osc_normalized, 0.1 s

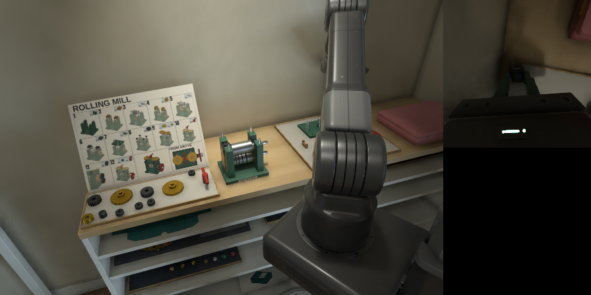R 357 -668 46, 5 -27 -96, -96 25 -12, 30. Camera -110 457 629, 63 -55 -55, -70 -71 -9

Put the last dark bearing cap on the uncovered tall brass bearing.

[0.000, 0.000, 0.000, 0.000, 0.000, 0.000, 1.00]
